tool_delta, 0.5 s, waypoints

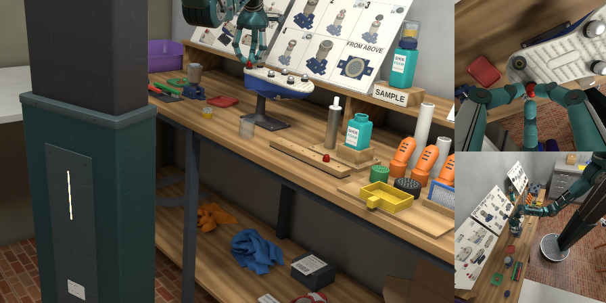R 89 313 1526, 0 100 1, -26 1 -97, 18, tips 0 -18 152, 13 7 152, -16 9 152. Base. Camera 504, 2 38 93, 100 -6 0

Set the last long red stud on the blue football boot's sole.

R500501479499500500504t500500500i503502500m500500500 B500500500
